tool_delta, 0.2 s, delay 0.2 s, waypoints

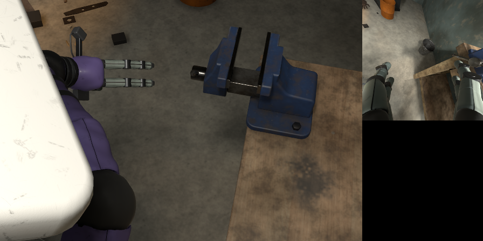R -118 854 732, 59 64 49, 80 -50 -33, 126, tips 18 -74 147, 18 74 147, -18 74 147, -18 -74 147. Camera 1740, 1 81 59, 100 -1 0

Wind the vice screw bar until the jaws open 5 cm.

done
